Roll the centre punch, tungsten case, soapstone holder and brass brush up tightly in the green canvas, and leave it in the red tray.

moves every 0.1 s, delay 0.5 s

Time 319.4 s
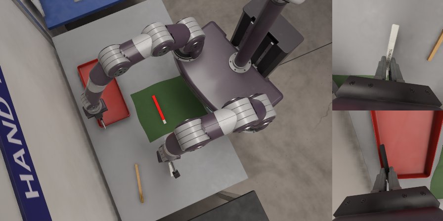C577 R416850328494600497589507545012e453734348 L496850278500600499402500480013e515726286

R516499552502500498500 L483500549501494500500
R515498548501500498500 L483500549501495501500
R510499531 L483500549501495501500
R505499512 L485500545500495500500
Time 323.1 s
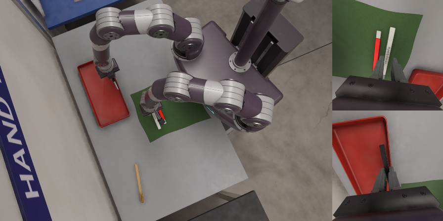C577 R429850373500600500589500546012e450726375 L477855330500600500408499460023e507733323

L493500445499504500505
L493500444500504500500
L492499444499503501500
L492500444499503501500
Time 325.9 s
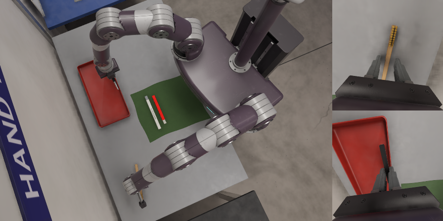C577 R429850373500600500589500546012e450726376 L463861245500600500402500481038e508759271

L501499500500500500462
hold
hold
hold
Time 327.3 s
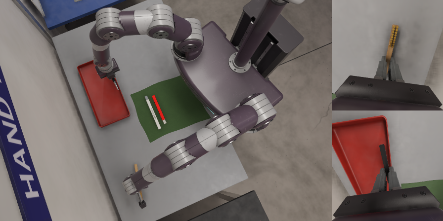C577 R429850373500600500589500546012e450726376 L462858245500600500402500481012e509755271

B499500499
B491499490
B477498474
R503498502500500500500 B461498456
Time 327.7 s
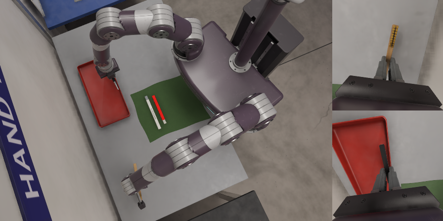C577 R429850373500600500589500546012e450726376 L463849245500600500402500481012e509748272

B449497444
B443497437
B445497438
B452498446
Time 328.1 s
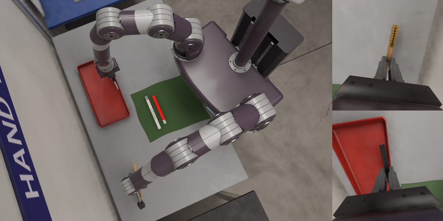C577 R429850374500600500589500545012e451726377 L462850246500600500402500482012e509748273

B465498461
B481499479
hold
L498501498
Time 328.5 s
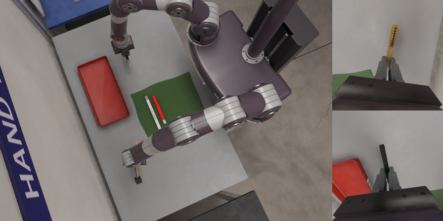C577 R449850407500600500595500531012e470726406 L462849275500600500400500496012e512747294

hold
hold
hold
hold
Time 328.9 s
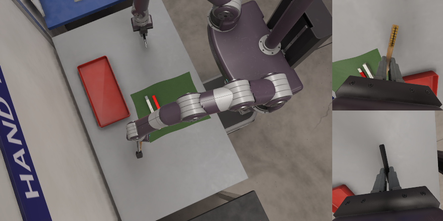C577 R467850429500600499598500520012e488726425 L465849297500600500400500508012e516749310

hold
hold
R499499479500497500500 L507498516500493500500
R498498460500494500500 L514496532500486500500
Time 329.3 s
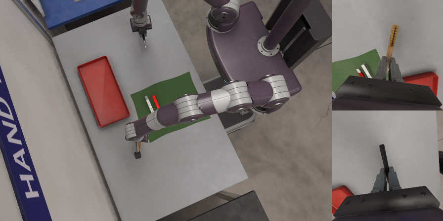C577 R466850428501600500598499520012e488726425 L463850297500600500400500508012e516748310

R498498450500493500500 L518496540500483500500
R498499449499493500500 L518496540500483500500
R498499448499492501500 L518497541500484499500
R497499449499492501500 L517497541501484499500
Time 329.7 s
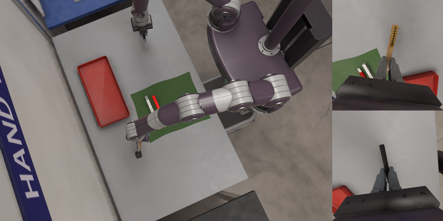C577 R466850429500600500598500520012e488726425 L464849297500600500400500508012e516748310

R497499449499492500500 L517497541501483499500
R498499452500493500500 L516496538500484500500
R499498469 L512498524500490500500
R501498488 L505498509
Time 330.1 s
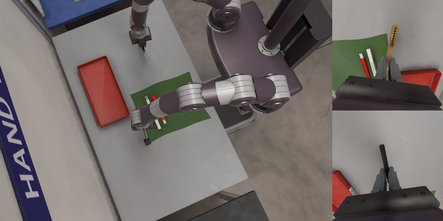C577 R465850411501600500596499528012e487726412 L470848312499600499401499486012e517740318

R501499498
R501499500499500500500
hold
hold
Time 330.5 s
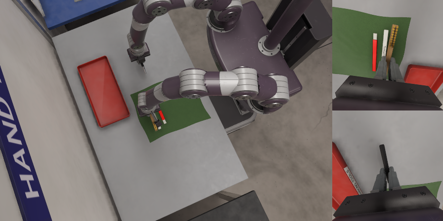C577 R463850391500600501592499539012e488728397 L476847328500600500407500463012e519735329

L502512499
L502524499
L502526499
L500519499
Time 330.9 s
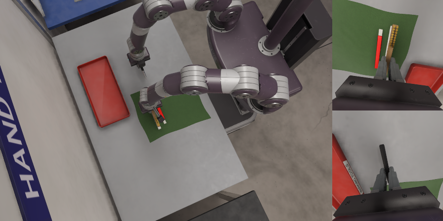C577 R463850387500600500592500539012e488728395 L477847331500600500408500461012e519734330

L501513500
L502508500
L502505500
L501503499500500500510
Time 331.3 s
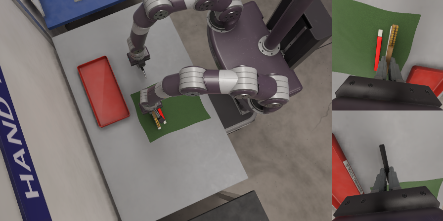C577 R464850388500600500592500540012e488728395 L477850331500600500408500461012e518739330

L500501499500500500507
hold
L501499500
hold
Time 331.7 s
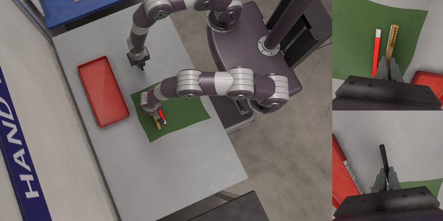C577 R463850388500600500592500540012e488728395 L477858330500600500408500461012e517744330

hold
hold
R509498479 L501482500
R518498458 L502468496
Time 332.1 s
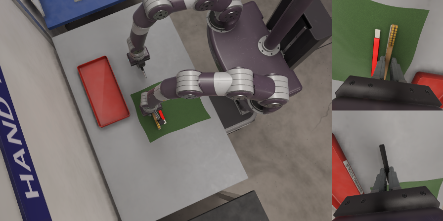C577 R463850388500600500592500540012e488728395 L477860330500600500408500461019e516745330

R523497447 L507469478
R524497446 L513483458501500500503
R523497446 L515493448
R522498447 L515498446
R522498448 L516499446
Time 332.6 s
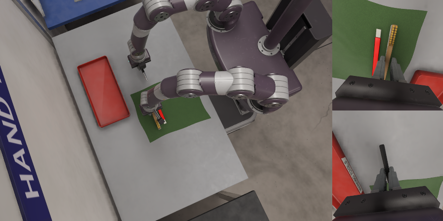C577 R465850382500600500592500539012e489728393 L476855331500600500408500461019e517743330

R523498448 L516499446
R523497448 L516499446
R522497452 L515500445499499500503
R514498469 L515500445
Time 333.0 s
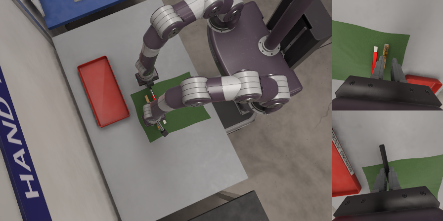C577 R475850361500600501592500540012e496728378 L481849314500600501408500461022e520735320

R506499488 L514500449
L509499468
L504499489
hold
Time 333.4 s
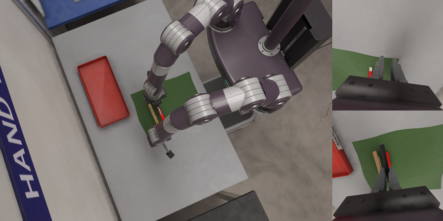C577 R483849340499600501592500540012e505730365 L488849291500600501408500461023e524734306

hold
R501499501
hold
L500499501
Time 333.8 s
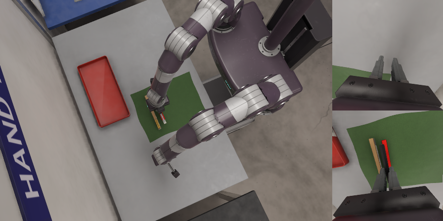C577 R486849334500600500592500540012e508731361 L492849274500600501408500460025e528736294

R500500501 L500499502
hold
hold
hold
